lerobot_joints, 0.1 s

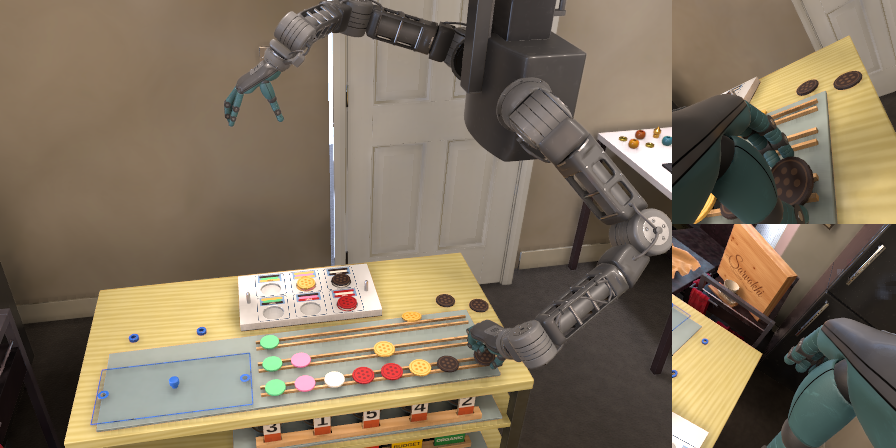R joints 107 18 -92 80 -108 79 -116, 636 -9 487, 0 0 -100, 100 0 0, 96, tips 15 -12 123, 21 106 124, 4 106 125, -13 107 122. L joints -47 27 33 102 94 -85 -102, 164 416 46, 0 -24 -97, -35 91 -23, 46, tips 15 -16 124, 24 -76 126, 7 -76 125, -10 -40 62. Torso joints 565. Base. Camera 674 1425 1095, -13 -83 -54, -99 16 -1
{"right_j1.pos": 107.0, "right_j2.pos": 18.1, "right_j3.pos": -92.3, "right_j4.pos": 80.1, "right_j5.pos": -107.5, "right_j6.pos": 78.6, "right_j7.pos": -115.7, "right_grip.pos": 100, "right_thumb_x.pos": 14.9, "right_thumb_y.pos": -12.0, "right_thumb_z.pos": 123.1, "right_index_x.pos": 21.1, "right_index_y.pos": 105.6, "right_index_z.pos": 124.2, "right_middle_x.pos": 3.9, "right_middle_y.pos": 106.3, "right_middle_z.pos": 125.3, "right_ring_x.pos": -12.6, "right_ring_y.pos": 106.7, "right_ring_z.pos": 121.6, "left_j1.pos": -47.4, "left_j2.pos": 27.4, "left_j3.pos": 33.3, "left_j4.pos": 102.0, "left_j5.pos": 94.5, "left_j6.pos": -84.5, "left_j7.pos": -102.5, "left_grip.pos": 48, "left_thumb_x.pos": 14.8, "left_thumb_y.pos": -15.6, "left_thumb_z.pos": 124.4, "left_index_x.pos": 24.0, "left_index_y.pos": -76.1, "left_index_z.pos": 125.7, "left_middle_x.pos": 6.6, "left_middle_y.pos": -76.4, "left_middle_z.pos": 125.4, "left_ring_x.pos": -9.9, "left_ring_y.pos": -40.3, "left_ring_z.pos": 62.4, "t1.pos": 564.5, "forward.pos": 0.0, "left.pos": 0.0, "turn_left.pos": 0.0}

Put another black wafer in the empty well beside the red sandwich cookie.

{"right_j1.pos": 107.0, "right_j2.pos": 18.1, "right_j3.pos": -92.3, "right_j4.pos": 80.1, "right_j5.pos": -107.5, "right_j6.pos": 78.6, "right_j7.pos": -115.8, "right_grip.pos": 100, "right_thumb_x.pos": 14.9, "right_thumb_y.pos": -12.0, "right_thumb_z.pos": 123.1, "right_index_x.pos": 21.1, "right_index_y.pos": 105.6, "right_index_z.pos": 124.3, "right_middle_x.pos": 3.9, "right_middle_y.pos": 106.3, "right_middle_z.pos": 125.3, "right_ring_x.pos": -12.6, "right_ring_y.pos": 106.7, "right_ring_z.pos": 121.6, "left_j1.pos": -43.2, "left_j2.pos": 28.0, "left_j3.pos": 29.1, "left_j4.pos": 106.2, "left_j5.pos": 90.8, "left_j6.pos": -81.1, "left_j7.pos": -94.6, "left_grip.pos": 32, "left_thumb_x.pos": 14.9, "left_thumb_y.pos": -19.0, "left_thumb_z.pos": 123.4, "left_index_x.pos": 23.9, "left_index_y.pos": -74.3, "left_index_z.pos": 125.6, "left_middle_x.pos": 6.6, "left_middle_y.pos": -73.6, "left_middle_z.pos": 125.3, "left_ring_x.pos": -9.9, "left_ring_y.pos": -40.8, "left_ring_z.pos": 61.6, "t1.pos": 564.5, "forward.pos": 0.1, "left.pos": 0.0, "turn_left.pos": 0.0}
